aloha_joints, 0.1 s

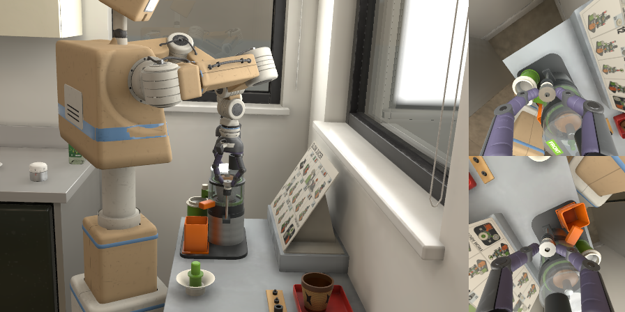R joints 99 -2 -112 94 -67 7 61, 344 -60 1015, 0 0 -100, -56 83 0, 24, tips 0 -20 146, 0 21 147. L joints 102 0 -126 74 -58 21 -69, 440 114 1014, 0 0 -100, 56 -83 0, 24, tips 0 21 146, 0 -20 146. Torso joints 647. Base. Camera -472 -1448 1525, 50 83 -26, 86 -51 4
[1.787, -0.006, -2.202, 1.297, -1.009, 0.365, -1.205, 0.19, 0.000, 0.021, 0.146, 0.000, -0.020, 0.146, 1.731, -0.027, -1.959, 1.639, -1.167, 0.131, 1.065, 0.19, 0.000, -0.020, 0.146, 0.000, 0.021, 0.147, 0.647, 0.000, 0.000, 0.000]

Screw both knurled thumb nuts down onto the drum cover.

[1.784, -0.003, -2.193, 1.298, -1.016, 0.358, -1.478, 0.22, 0.000, 0.023, 0.146, 0.000, -0.023, 0.146, 1.700, -0.015, -1.918, 1.628, -1.212, 0.106, 1.314, 0.21, 0.000, -0.023, 0.146, 0.000, 0.023, 0.147, 0.647, 0.000, 0.000, 0.000]
